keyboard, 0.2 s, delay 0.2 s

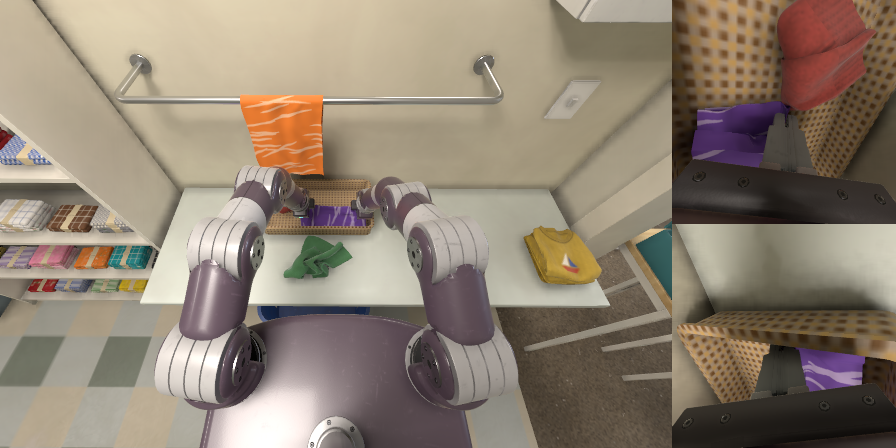R 91 848 606, -8 89 45, 0 46 -89, 3. L -114 843 612, 6 88 47, 0 -47 88, 2. Base. Head 0 57. Camera 877, 0 84 54, 100 0 0

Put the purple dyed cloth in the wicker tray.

R> r2 w4 z15 L> r2 w4 z15
